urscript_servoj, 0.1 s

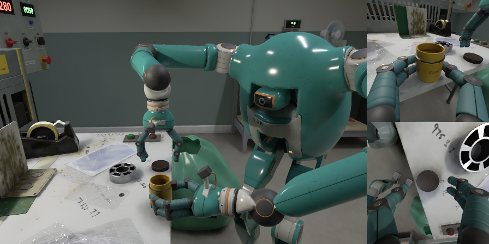R joints 107 64 -77 103 -88 83 -63, 519 -167 40, 1 1 -100, 59 -81 0, 79, tips 0 -49 146, 12 47 147, -12 47 147. L joints 92 49 -90 79 -137 -25 -56, 629 -37 27, 35 -93 -14, -93 -36 1, 45, tips 0 34 145, 12 -28 146, -12 -28 146. Torso joints 374. Camera 950 335 381, -69 -65 -33, -68 73 -1
servoj([1.8649, 1.1148, -1.3514, 1.7936, -1.5431, 1.4433, -1.1036]) # right
rq_move(95) # right
set_thumb([0.000, -0.049, 0.146]) # right
set_index([0.012, 0.047, 0.147]) # right
set_middle([-0.012, 0.047, 0.147]) # right
servoj([1.6143, 0.8582, -1.5654, 1.3792, -2.3929, -0.4389, -0.9765]) # left
rq_move(164) # left
set_thumb([0.000, 0.034, 0.145]) # left
set_index([0.012, -0.028, 0.146]) # left
set_middle([-0.012, -0.028, 0.146]) # left
set_torso([0.374])

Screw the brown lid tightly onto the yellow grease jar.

servoj([1.8379, 1.1038, -1.3615, 1.7909, -1.5712, 1.4179, -1.0991]) # right
rq_move(98) # right
set_thumb([0.000, -0.047, 0.146]) # right
set_index([0.012, 0.046, 0.147]) # right
set_middle([-0.012, 0.045, 0.147]) # right
rq_move(194) # left
set_thumb([0.000, 0.007, 0.136]) # left
set_index([0.012, -0.007, 0.140]) # left
set_middle([-0.012, -0.006, 0.140]) # left
